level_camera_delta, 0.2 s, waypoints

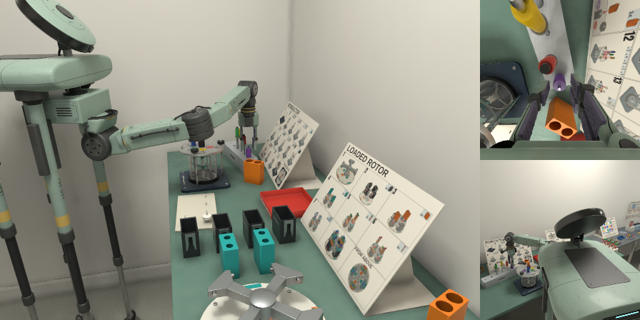R 23 505 1473, 0 100 0, 99 0 11, 37. Base. Camera 624, -1 36 93, 100 3 0

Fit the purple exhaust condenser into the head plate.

R499528500500500500500 B500500500
